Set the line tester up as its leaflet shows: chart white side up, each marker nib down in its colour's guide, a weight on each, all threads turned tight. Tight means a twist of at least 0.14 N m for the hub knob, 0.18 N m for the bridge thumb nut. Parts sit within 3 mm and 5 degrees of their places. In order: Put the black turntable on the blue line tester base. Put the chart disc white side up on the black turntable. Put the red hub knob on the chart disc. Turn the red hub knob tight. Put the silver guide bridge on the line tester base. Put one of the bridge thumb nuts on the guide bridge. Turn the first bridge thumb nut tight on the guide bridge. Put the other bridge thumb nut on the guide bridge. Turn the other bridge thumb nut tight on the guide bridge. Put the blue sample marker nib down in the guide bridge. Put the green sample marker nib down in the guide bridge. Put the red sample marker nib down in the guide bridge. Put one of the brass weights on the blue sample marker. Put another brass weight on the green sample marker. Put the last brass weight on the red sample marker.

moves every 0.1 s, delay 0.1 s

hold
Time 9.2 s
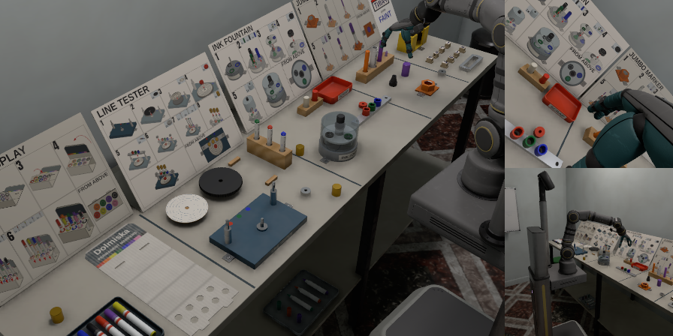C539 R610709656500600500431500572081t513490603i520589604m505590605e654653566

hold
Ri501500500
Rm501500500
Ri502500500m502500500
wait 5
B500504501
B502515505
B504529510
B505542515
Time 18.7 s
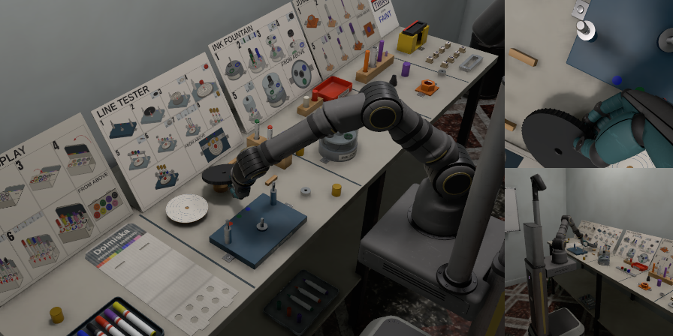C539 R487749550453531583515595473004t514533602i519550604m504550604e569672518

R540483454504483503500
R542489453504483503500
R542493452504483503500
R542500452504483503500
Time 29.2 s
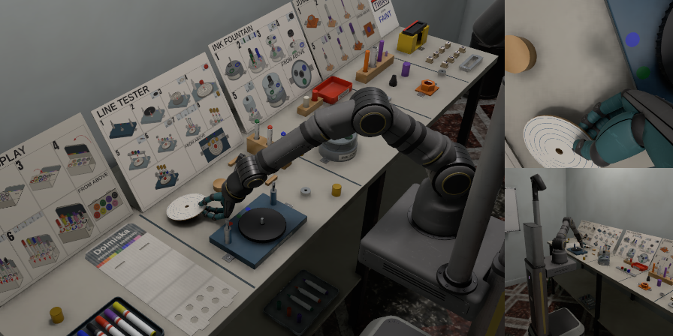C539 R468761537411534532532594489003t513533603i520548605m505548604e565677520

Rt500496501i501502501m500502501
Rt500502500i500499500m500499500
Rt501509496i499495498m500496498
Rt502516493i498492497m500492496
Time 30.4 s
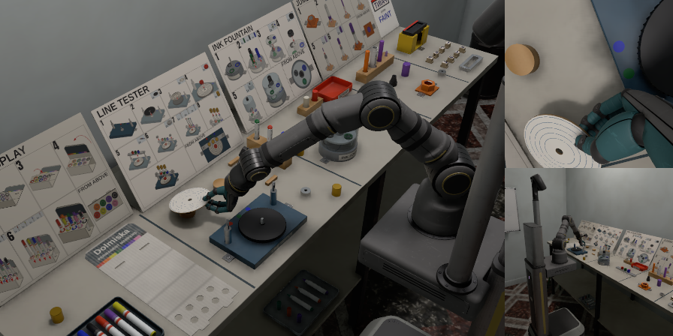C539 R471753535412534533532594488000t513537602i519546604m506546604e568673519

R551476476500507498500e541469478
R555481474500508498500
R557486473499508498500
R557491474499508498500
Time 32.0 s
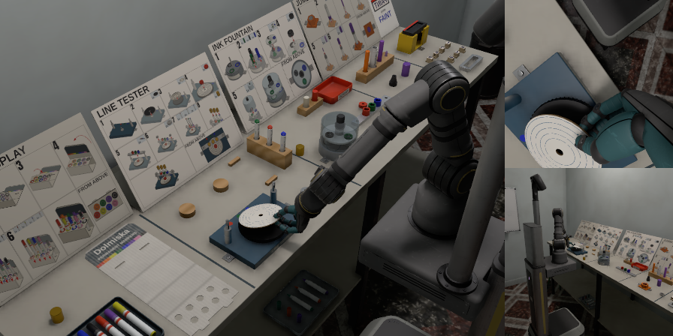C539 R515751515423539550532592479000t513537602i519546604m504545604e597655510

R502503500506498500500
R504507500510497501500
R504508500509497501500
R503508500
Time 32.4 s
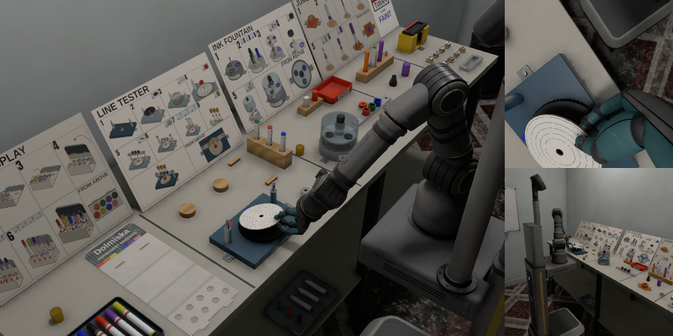C539 R516752514421534551532594487000t513536602i519546604m504545604e596656508

R501507501
R501508501
R500507501
R500506502500500499500t500510496i499495498m500495497
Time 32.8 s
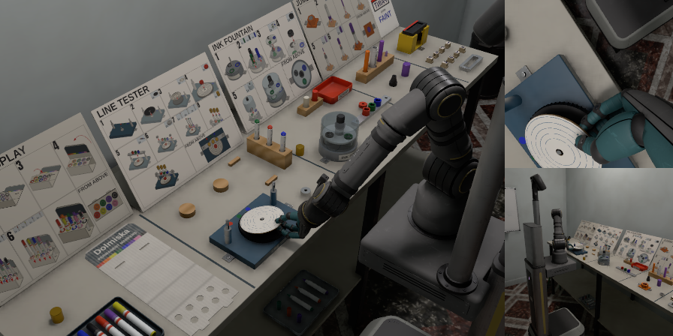C539 R516755514421533552532594489000t513536602i519546604m504545604e594657506

R499502503497501495500t500503499i500498499m500498499
R498500504492502491500t500499500i500501500m500501500
R497498503489502490500t500499500i500501500m500502500
R497498503489501491500m500500499
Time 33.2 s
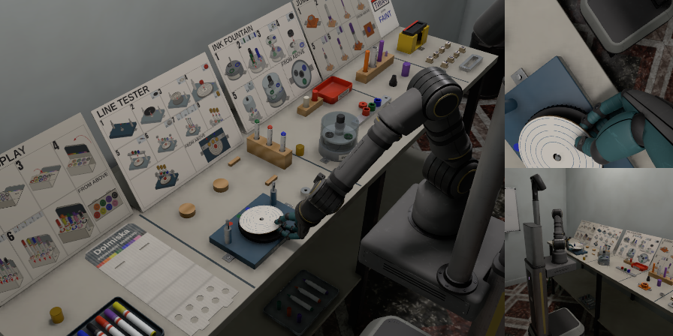C539 R516756515424541551538591484000t513535603i519548604m504546604e593657507

R498497502490501492500m500501500
R499497502490502492500t500498500i500502500m500503500
R501497500491502494500t500490501i500508500m500508501
R504498499493501495500t500491501i500506500m501506501
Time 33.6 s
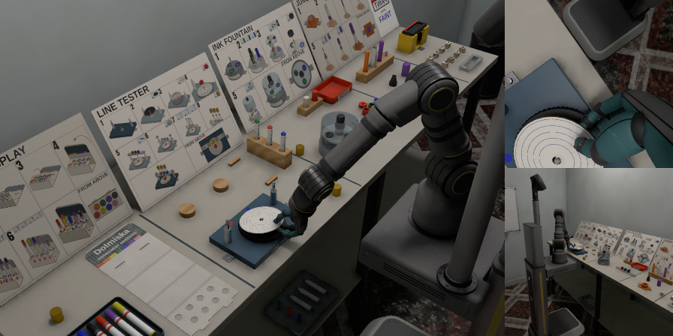C539 R516756515430554547547584472002t513534603i519549604m504548604e592657511

R506498497t500489501i500508500m501511501
R507498496498500498500t500495501i501503501m501507501
R508498495t500494501i501504501m501506501
R509498495498501498500
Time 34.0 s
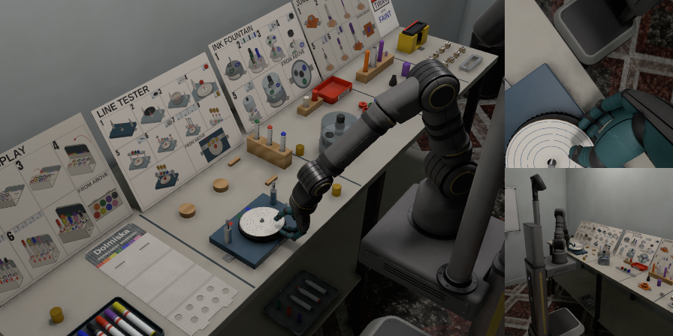C539 R518755514432559544550581468022t512523604i520557605m505559605e593656513

R508497496497500497500t500497500i500502500m500501500
R506496497497500496500t500498500
hold
hold
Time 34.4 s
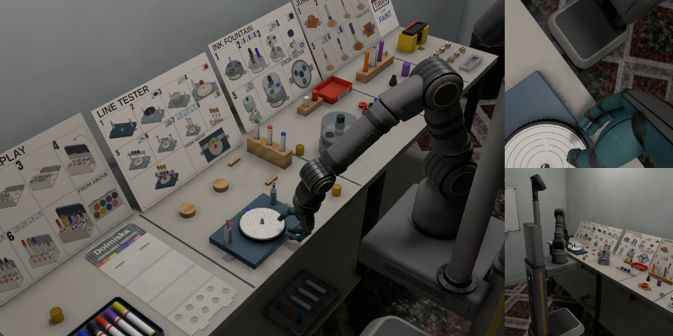C539 R521754512435562543552578466027t512520604i520559605m505560605e595656513

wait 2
R501499501
R500494502498500498500
R500484502495500493500
R501474508493507491500t500495500i500505500m500505500
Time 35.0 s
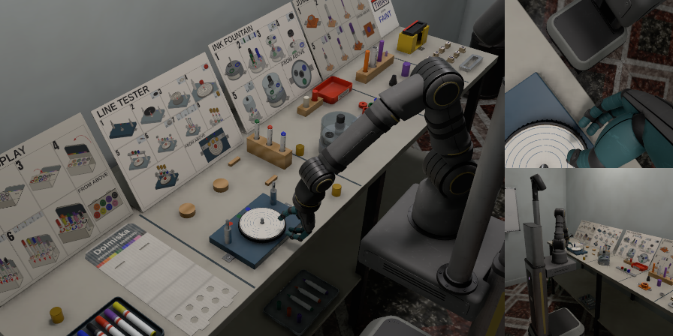C539 R521753512436564542554577465028t512519605i520559605m505560605e595655514

R506468517493519492500
R513467532494532494500m500504500
R519469546494543494500
R523473557493549495500
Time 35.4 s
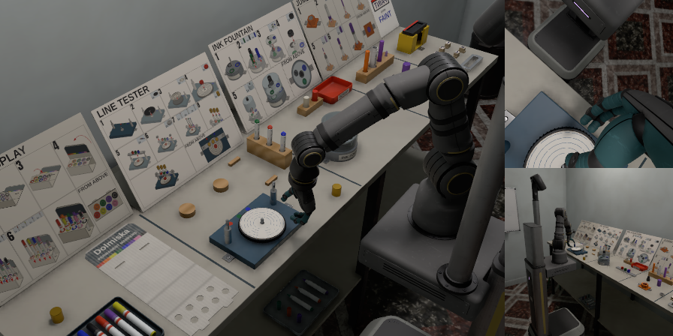C539 R524743519454573550549568446037t512515605i520564605m505565605e598654516

R525478564492551496500
R526481566491552497500
R527483568491552498500
R528485568491552500500
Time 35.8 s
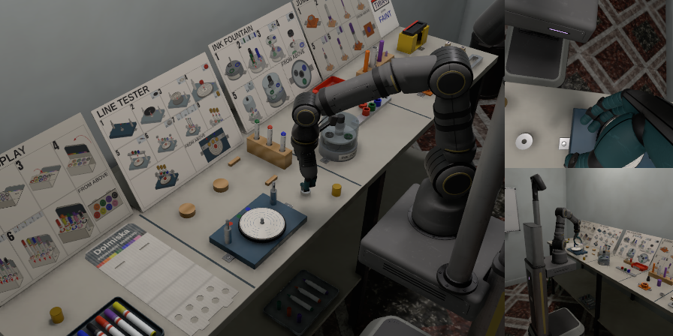C539 R534735541493581559508559420037t512515604i520564605m505565605e603653521

R528487569492552501500
R529489570492551503500
R529490571493551504500
R530492571494551505500
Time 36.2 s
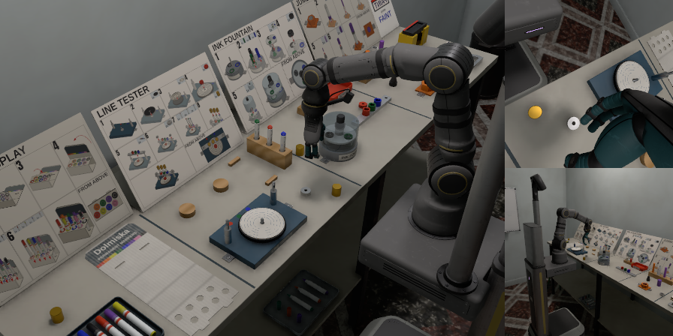C539 R545731565525587543456550425037t512515604i520564605m505565605e604653525

R530493571495552506500
R531495571496552507500e488506517
R532496571497551508500e487507519
R533497571499551509500e487509521
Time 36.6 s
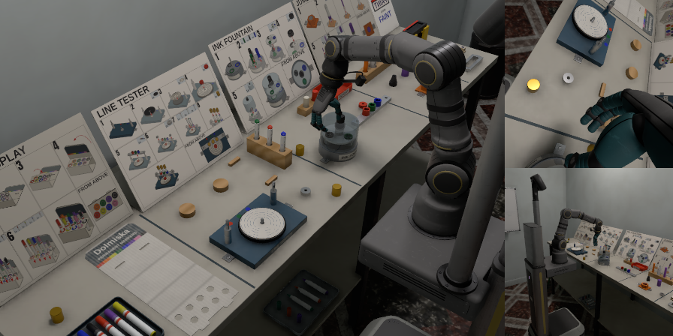C539 R556729590538591515416541465037t512515604i520564605m505565605e601654531

R533498571500551509500e488510524
R533500570502552509500e489512525
R533503569503551509500e489513527
R533505569505551508500
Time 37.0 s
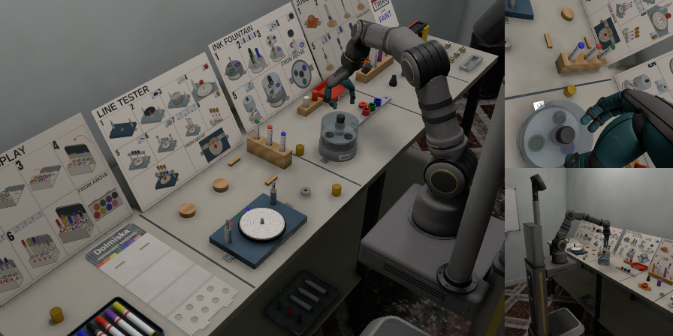C539 R567728614530595492408531523037t512515604i520564605m505565605e596658539

R533507569506551507500
R533510568507552506500
R533514566508552506500
R532519565509552505500
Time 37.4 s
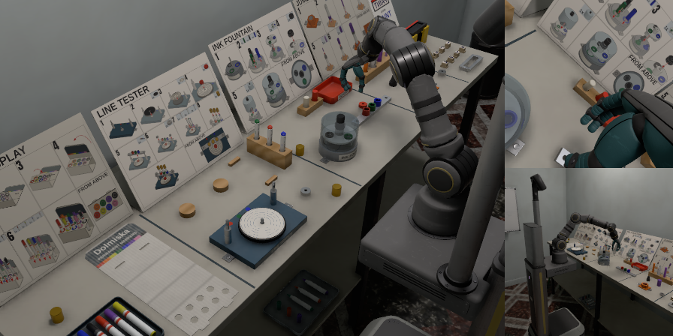C539 R578731638513598484438521576037t512515604i520564605m505565605e592664550

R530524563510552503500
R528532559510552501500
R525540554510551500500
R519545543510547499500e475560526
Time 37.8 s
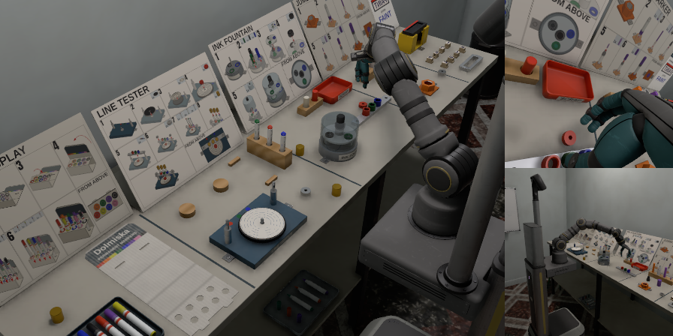C539 R588740660501599490496510599037t512515604i520564605m505565605e586676561

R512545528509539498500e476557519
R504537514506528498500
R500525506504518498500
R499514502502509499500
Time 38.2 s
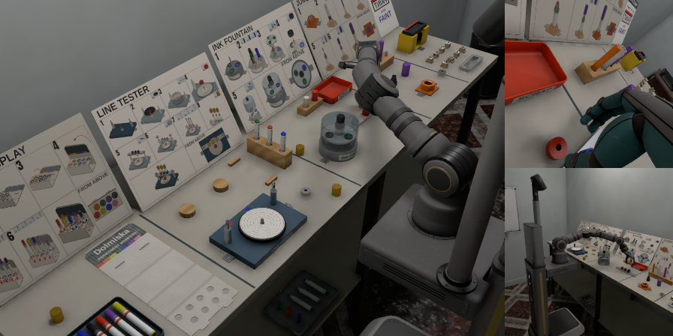C539 R593754670499600498541502591037t512515604i520564605m505565605e578695568

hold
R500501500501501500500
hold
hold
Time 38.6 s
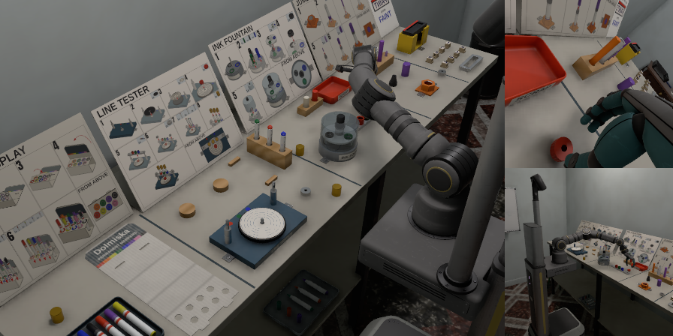C539 R593757671500600500546500589037t512515604i520564605m505565605e577699569

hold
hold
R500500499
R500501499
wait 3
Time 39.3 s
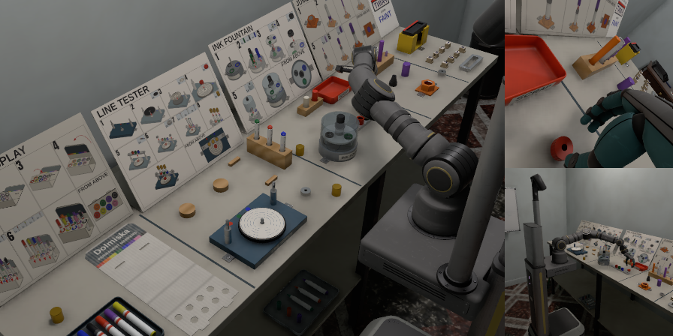C539 R593757671500600500546500589037t512515604i520564605m505565605e577699568

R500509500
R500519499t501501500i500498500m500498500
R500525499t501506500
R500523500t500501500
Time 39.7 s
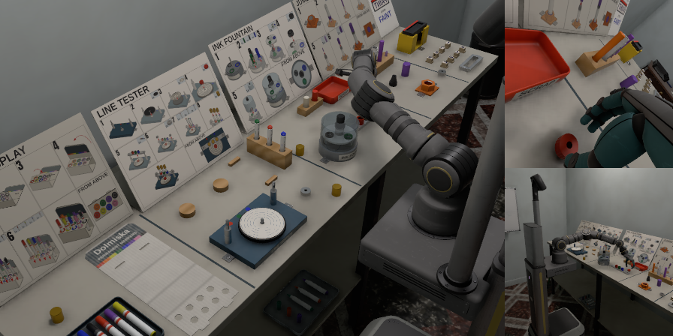C539 R593761670500600500546500589036t512515604i520564605m505564605e576700569

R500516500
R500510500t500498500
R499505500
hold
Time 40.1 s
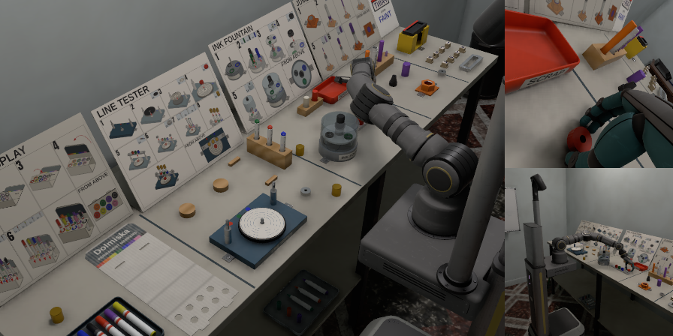C539 R593767670500600500546500589034t513516605i520563605m505563605e576703569

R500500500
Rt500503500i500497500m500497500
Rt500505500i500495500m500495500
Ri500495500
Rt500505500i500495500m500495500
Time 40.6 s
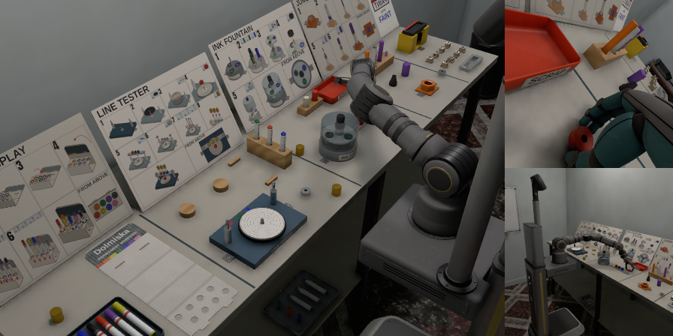C539 R593767670500600500546500589030t513518605i520560605m505561605e576703569

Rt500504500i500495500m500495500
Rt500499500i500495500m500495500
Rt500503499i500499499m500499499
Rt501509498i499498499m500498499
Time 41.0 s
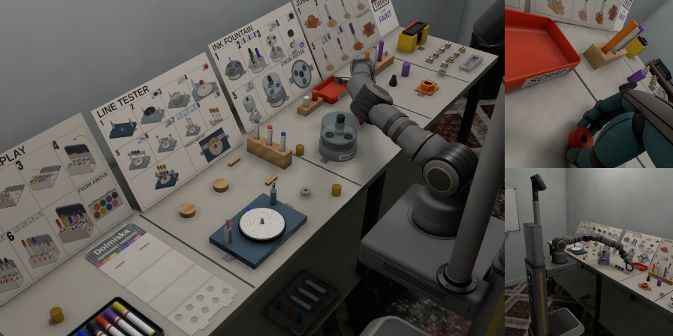C539 R593767670500600500546500589023t513520605i520555606m505556606e576703569

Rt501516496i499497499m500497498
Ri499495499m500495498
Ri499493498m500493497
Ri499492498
